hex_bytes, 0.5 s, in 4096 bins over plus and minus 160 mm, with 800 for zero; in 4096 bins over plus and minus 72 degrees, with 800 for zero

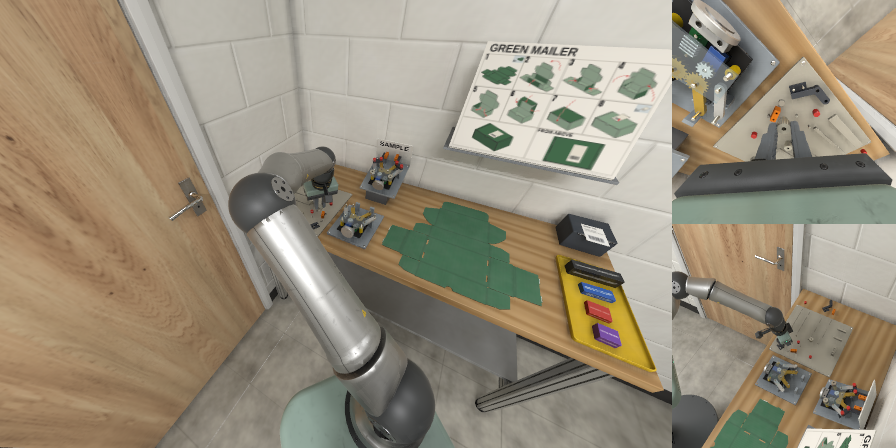R -62 541 667, -10 96 25, -93 0 -37, 18. Base. Head -21 44. Camera 627, 0 69 72, 100 0 0

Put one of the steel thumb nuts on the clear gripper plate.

AF95176DB7FF7F680EFF6800800800800800
